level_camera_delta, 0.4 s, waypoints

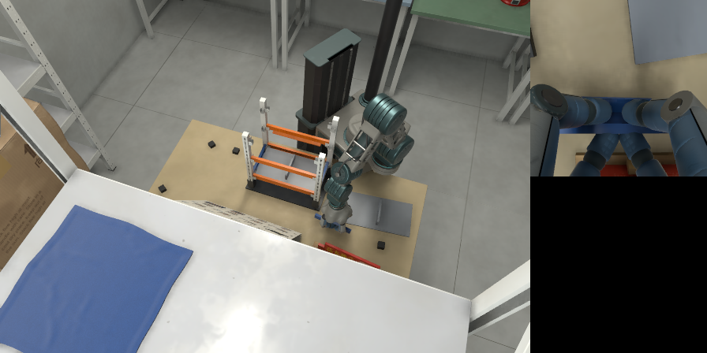R 209 1423 669, 7 100 -3, 36 -5 -93, 17, tips 0 -22 155, 18 0 157, 0 14 157, -13 0 154. Base. Camera 1481, -4 85 53, 100 4 0

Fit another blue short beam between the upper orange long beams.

R525468508503548504485t500506497i478501488m501479488r511501494 B500500500
